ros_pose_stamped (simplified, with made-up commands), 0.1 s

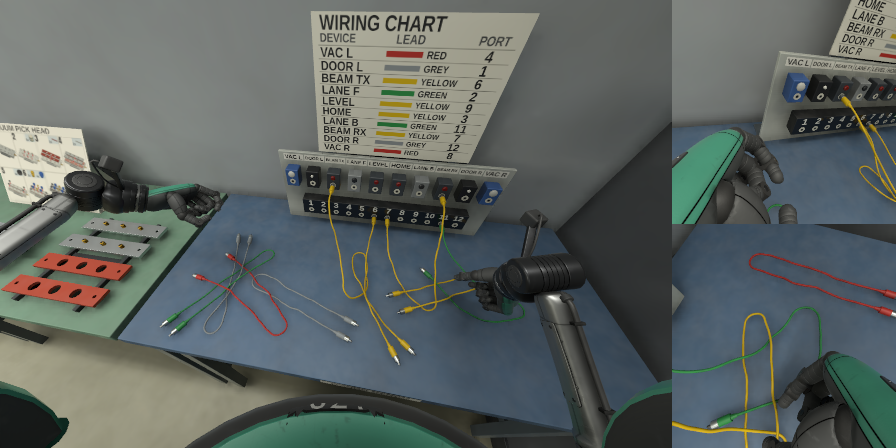R 355 -306 129, 51 39 -77, -12 -85 -51, 17, tips 15 25 125, 15 71 126, 6 43 74, -10 40 66, -22 40 59. L 482 290 217, -22 -73 -65, -97 24 5, 11, tips 17 -28 106, 17 -66 108, 6 -43 74, -10 -40 66, -22 -39 60. Base. Head 0 45. Camera 89 0 595, 70 0 -72, 0 -100 0
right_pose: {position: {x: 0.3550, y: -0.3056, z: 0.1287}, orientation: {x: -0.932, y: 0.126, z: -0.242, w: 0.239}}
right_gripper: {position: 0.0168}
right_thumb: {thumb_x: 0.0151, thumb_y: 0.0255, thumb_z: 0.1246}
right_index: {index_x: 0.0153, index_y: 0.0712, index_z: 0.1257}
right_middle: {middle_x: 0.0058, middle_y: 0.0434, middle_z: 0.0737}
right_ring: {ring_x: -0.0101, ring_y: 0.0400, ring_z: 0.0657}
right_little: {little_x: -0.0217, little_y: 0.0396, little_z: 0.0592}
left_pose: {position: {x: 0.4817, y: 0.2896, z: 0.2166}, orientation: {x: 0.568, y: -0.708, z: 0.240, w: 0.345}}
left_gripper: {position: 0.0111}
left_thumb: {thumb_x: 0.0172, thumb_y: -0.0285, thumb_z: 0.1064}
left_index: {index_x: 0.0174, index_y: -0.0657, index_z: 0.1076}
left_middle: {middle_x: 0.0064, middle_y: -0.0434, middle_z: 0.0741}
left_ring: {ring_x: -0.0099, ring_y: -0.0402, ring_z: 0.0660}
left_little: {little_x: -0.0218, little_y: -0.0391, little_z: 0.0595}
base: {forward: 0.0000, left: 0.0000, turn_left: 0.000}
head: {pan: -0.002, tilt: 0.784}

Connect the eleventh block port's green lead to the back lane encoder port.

right_pose: {position: {x: 0.3550, y: -0.3054, z: 0.1288}, orientation: {x: -0.933, y: 0.122, z: -0.240, w: 0.238}}
right_gripper: {position: 0.0122}
right_thumb: {thumb_x: 0.0156, thumb_y: 0.0305, thumb_z: 0.1226}
right_index: {index_x: 0.0158, index_y: 0.0642, index_z: 0.1242}
right_middle: {middle_x: 0.0058, middle_y: 0.0434, middle_z: 0.0733}
right_ring: {ring_x: -0.0101, ring_y: 0.0399, ring_z: 0.0657}
right_little: {little_x: -0.0214, little_y: 0.0395, little_z: 0.0585}
left_pose: {position: {x: 0.4817, y: 0.2899, z: 0.2165}, orientation: {x: 0.568, y: -0.708, z: 0.240, w: 0.345}}
left_gripper: {position: 0.0114}
left_thumb: {thumb_x: 0.0174, thumb_y: -0.0279, thumb_z: 0.1064}
left_index: {index_x: 0.0172, index_y: -0.0658, index_z: 0.1076}
left_middle: {middle_x: 0.0064, middle_y: -0.0435, middle_z: 0.0742}
left_ring: {ring_x: -0.0099, ring_y: -0.0401, ring_z: 0.0660}
left_little: {little_x: -0.0216, little_y: -0.0391, little_z: 0.0597}
base: {forward: 0.0001, left: 0.0000, turn_left: 0.000}
head: {pan: -0.001, tilt: 0.782}
